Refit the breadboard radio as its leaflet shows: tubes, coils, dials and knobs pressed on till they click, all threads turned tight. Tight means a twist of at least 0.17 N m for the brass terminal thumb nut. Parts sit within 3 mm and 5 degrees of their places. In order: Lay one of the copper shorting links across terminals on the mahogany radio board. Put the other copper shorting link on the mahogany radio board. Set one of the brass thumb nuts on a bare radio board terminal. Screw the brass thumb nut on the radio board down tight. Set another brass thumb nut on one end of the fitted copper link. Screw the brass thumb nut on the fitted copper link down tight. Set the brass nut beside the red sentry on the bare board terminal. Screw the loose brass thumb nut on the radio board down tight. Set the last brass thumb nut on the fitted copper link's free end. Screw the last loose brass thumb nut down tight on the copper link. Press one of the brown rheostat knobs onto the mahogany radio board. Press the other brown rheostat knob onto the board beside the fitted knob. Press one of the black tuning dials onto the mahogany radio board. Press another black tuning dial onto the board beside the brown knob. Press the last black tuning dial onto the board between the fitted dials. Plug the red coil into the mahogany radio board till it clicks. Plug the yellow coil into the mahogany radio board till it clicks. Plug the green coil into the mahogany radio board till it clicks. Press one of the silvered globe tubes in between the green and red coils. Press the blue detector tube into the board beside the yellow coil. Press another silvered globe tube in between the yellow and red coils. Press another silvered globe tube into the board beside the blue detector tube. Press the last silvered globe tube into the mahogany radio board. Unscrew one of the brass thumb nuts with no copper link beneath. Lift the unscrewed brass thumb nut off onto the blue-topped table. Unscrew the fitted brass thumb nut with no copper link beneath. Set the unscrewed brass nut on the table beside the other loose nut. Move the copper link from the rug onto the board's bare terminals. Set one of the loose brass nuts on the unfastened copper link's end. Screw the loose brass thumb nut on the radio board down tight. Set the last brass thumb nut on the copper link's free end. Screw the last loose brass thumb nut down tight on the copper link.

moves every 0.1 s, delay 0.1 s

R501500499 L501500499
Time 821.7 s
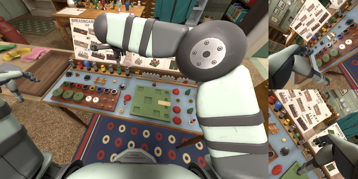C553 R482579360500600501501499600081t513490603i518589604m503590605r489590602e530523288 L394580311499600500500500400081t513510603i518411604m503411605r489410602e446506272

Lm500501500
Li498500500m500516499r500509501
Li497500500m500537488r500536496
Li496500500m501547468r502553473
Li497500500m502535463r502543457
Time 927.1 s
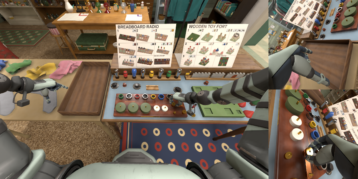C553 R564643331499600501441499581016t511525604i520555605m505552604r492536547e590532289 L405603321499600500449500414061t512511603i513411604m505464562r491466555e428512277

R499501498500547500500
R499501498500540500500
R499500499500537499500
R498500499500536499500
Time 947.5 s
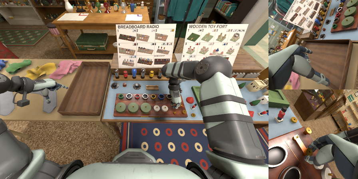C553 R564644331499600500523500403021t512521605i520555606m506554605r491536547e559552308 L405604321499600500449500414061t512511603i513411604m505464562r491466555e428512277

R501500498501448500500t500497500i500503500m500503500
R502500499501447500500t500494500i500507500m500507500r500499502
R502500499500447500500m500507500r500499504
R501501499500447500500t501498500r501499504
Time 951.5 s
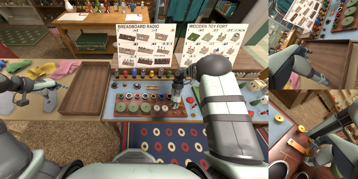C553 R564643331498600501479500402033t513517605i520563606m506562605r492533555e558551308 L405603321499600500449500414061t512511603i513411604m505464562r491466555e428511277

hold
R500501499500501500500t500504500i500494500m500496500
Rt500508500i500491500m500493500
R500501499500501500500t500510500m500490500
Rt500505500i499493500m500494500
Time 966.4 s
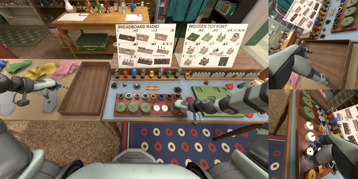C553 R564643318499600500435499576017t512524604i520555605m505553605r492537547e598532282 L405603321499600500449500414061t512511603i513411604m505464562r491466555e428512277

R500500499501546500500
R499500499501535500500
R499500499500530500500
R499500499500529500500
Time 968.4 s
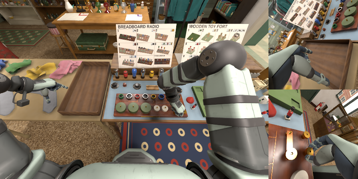C553 R564644318499600501562501422017t512525604i520555605m505553605r492537547e554538303 L405603321500600500449500414061t512511603i513411604m505464562r491466555e428511277

R500500500500548501500
R500500499499526501500
R500500499
R500500499
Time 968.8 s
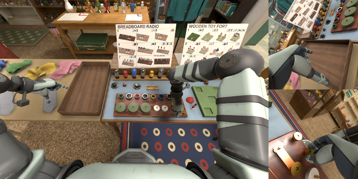C553 R564644318500600501513501401017t512525604i520555605m505553605r492537547e569544304 L405603321499600500449500414061t512511603i513411604m505464562r491466555e428511277

hold
Rt502509498i499495499m500497499
R500500499500499500500t500501500i500499500m500499500
R500500499500496500500t500499500i500501500m500501500
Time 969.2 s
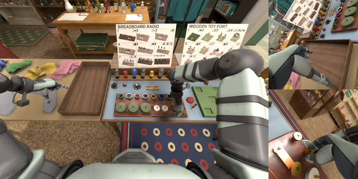C553 R564644318499600501513501401018t512524604i520556605m505553605r492537547e569544304 L405603321499600500449500414061t512511603i513411604m505464562r491466555e428511277

R500500499500492500500
R500500499500482500500i500501500m500501500
R501501498501465500500t500499500i500501500m500501500
R501501498500452500500t500496500i500505500m500505500
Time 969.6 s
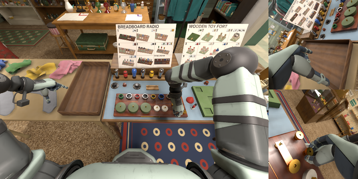C553 R564644318499600500532501405021t512522604i520557605m504555605r492537547e565543305 L405603321499600500449500414061t512511603i513411604m505464562r491466555e428511277

R500500498500447500500t500493500i500505500m500507500r500498504
R501500498500446500500r500497505
R502500499500446500500t500497500i500501500m501503500r500498506
R502501499500447500500r500499505
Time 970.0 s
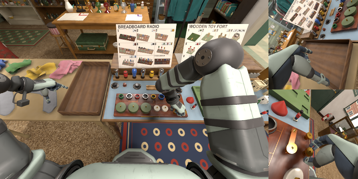C553 R564644317499600500589501455033t512516604i520562605m505562605r492534551e550536302 L405603321500600500449500414061t512511603i513411604m505464562r491466555e429511277

R501501499500447500500
R501501499500448500500t500501500
R501500500501448500500e499492495
R501500500501448500500
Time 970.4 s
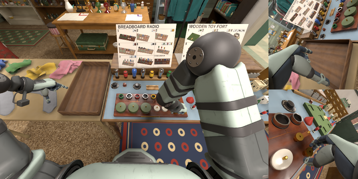C553 R564644317499600500595501531033t512516604i520562605m505562605r492534555e541531298 L405603321500600500449500414061t512511603i513411604m505464562r491466555e428511277

R501501500500448501500
R501501500500453501500
R501501501501462500500
R501500501501470500500
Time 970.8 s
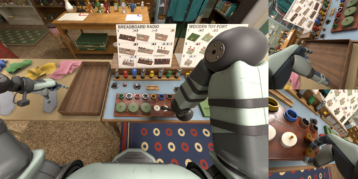C553 R564643317499600500552501585033t512517604i520562605m506562605r492534555e551529298 L405604321500600500449500414061t512511603i513411604m505464562r491466555e428512277

R500500500500473500500
R500501499500473500500e579502477
R501501499500473500500
R501501500500472500500
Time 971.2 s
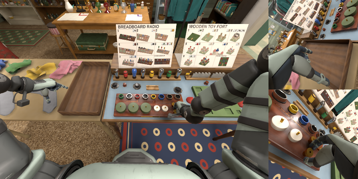C553 R564643318499600501515500599033t512517604i520562605m506562605r492534555e577528293 L405603321500600500449500414061t512511603i513411604m505464562r491466555e428511277

R501500500500472500500
R500501500500468500500
R499501500500461500500
R500501500501455500500
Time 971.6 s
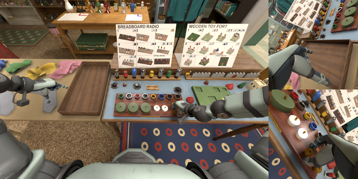C553 R564643318499600500472499596033t512517604i520562605m506562605r492534555e602534280 L405603321500600500449500414061t512511603i513411604m505464562r491466555e428511277

R500500500501450500500
R499501500500447500500
R499501499499446500500
R499501499499446500500
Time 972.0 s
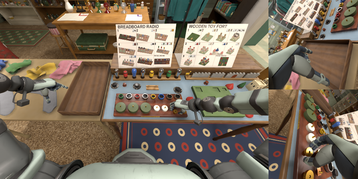C553 R564643319499600501415499553033t512517604i520562605m506562605r492534555e606536276 L405603321499600500449500414061t512511603i513411604m505464562r491466555e428511277

R499501499500447500500
R499501499500447500500
R499500498500447500500
R498500498499447500500
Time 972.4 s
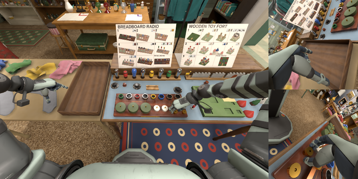C553 R564643319499600502402500478033t512517604i520562605m506562605r492534555e595537288 L405603321499600500449500414061t512511603i513411604m505464562r491466555e428511277

R498501498499447500500
R499501498500447500500
R500501498500447500500
R499501498500452500500
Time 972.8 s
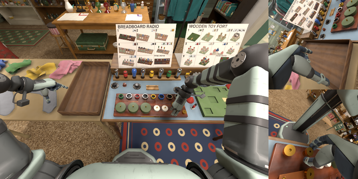C553 R563643318498600501447500415033t512517604i520562605m506562605r492534555e574538300 L405603321499600500449500414061t512511603i513411604m505464562r491466555e428511277

R499501498500471500500
R500500499
hold
hold
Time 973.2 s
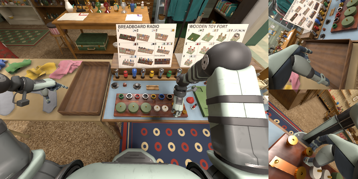C553 R564643318498600501479500402033t512517604i520562605m506562605r492534555e557539304 L405603321500600500449500414061t512511603i513411604m505464562r491466555e429511277

hold
hold
R501501499500501500500t500504500i500496500m500496500
Rt500507500i500493500m500493500
